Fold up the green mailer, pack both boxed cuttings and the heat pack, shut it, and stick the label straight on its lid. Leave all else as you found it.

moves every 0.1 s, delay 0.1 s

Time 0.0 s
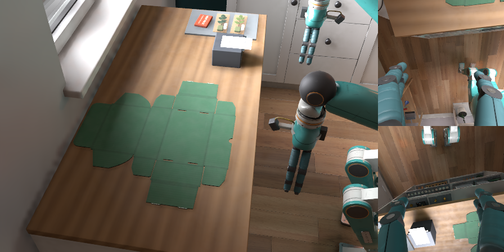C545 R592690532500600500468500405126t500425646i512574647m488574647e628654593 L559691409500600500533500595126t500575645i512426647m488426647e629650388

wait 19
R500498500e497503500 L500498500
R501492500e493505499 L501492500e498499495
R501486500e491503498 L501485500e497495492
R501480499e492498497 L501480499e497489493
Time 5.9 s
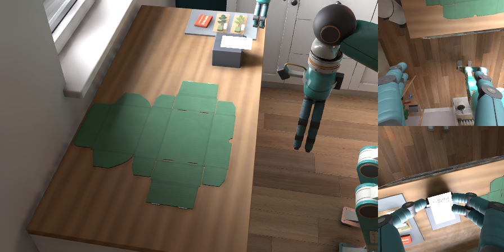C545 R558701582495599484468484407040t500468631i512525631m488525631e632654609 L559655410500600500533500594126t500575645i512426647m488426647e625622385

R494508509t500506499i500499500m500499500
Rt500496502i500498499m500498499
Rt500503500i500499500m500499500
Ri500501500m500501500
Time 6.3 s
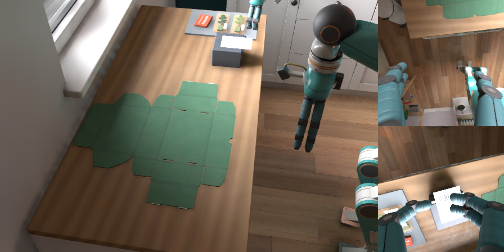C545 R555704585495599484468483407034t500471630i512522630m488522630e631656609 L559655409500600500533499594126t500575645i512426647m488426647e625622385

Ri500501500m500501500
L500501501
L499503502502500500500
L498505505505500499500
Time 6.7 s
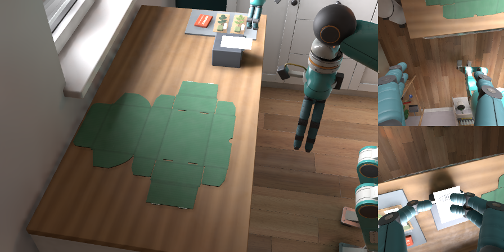C545 R555704585494599484468483407030t500476629i512523630m488523630e631656609 L559655410500600500533500594126t500575645i512426647m488426647e625622385

L498508508508499499500e498505497
L497511511510499499500e499507495
L496512515513499499500e497510493
L495513518516499498500e495513493
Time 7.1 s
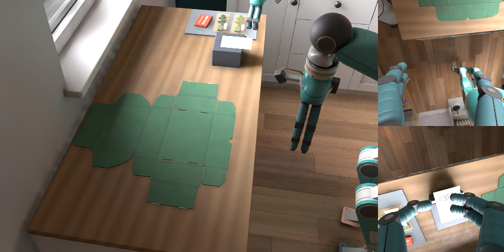C545 R555704585494599484468483407030t500476629i512523630m488523630e631656609 L558659413501599511532489594126t500575645i512426647m488426647e624624383

L494514522519499497500e494515493
L493514526521498496500e493518492
L493512530524496496500e492520491
L492510533526495494500e491523492
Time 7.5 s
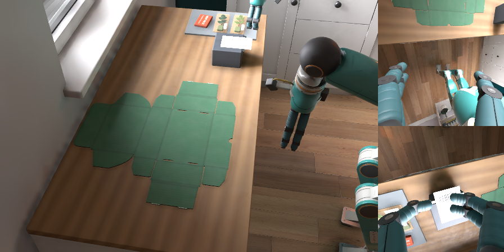C545 R555704585494599484468483407030t500476629i512523630m488523630e631655609 L556665424504593538529463588126t500575645i512426647m488426647e622631380

L490507536528495493500
R499500500 L488504539529494491500
L486499541531492489500
L483496540532491487500e486526499
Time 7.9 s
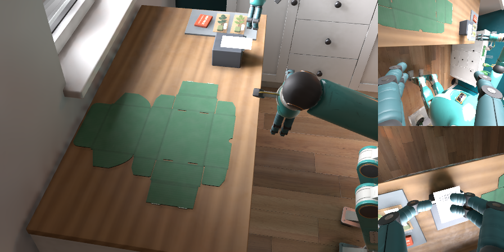C545 R555704585494599484468483407030t500476629i512523630m488523630e631656609 L552668440509569572517428567126t500575645i512426647m488426647e617642377

L481494540532490484500e484525502
L478491540531489481500e483528504
L474493539531489477500e481531507
Re500499500 L469494538530489474500e478530511
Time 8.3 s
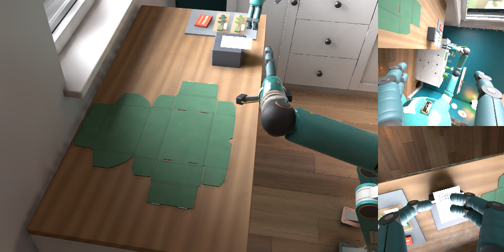C545 R555704585494599484468483407030t500476629i512523630m488523630e631656608 L542663461506520598485403521126t500575645i512426647m488426647e607658378

L466498538528489471500e479529514
L464505540526489467500e476529519
L464514543523490463500e478527521
L466522548519492460500e475525527
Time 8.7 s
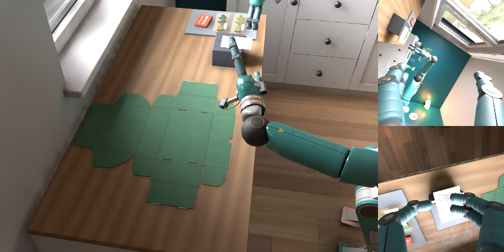C545 R555704585494599484468483407030t500476629i512523630m488523630e631656608 L529662477493483598448416482126t500575645i512426647m488426647e599667384

L470534554514494458500e476523530
L476544560510496456500e477522534
L487553566506498454500e478518537
L499562572501500453500e478513541
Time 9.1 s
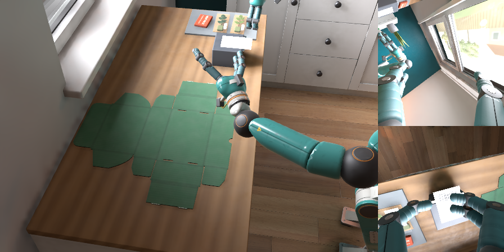C545 R555704585494599484468483407030t500476629i512523630m488523630e631655608 L515676500469473591414468461126t500575645i512426647m488426647e589678397

L508565573494500456500e480508542
L509554563488499464500
L506539548484498473500
L504529536481497480500
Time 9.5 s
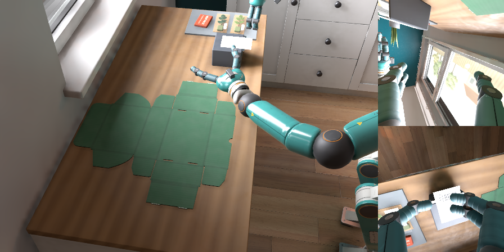C545 R555704585494599484468483407030t500476629i512523630m488523630e631655608 L516704533459506591413526459126t500575645i512426647m488426647e578682419

L503521529481497484500
L503515524481497487500
L504510520481496489500
L507507516481496489500
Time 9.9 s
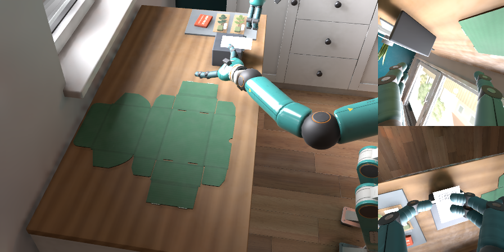C545 R555704585494599484468483407030t500476629i512523630m488523630e631655608 L518712545460536584421533449126t500575645i512426647m488426647e575679429

L509505512481495490500e496488528
L511503509482495492500e497490527
L512502505482496492500e498489526
L513499503482496493500e499487525
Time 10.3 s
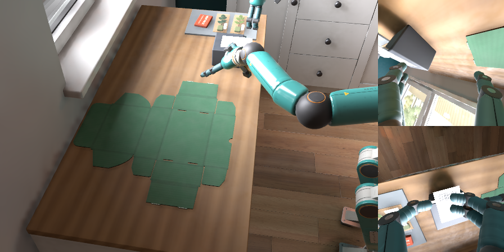C545 R555704585494599484468483407030t500476629i512523630m488523630e631655608 L522716550463565566430527434126t500575645i512426647m488426647e573672444

L514496501483495494500e500487525
L514495498484495494500e501487523
L511494491485494494500e501487518
L506496480485493492500e501488510
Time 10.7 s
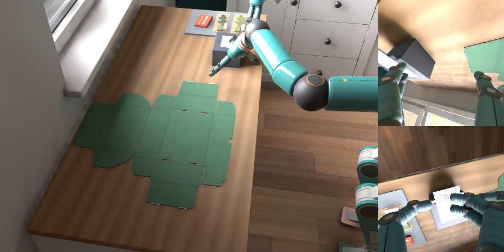C545 R555704585494599484468483407030t500476629i512523630m488523630e631655608 L527715550466581547437517425126t500575645i512426647m488426647e573668451

L498497465487491489500
L492496452489490486500
L491496446491490484500
L494495450494492484500
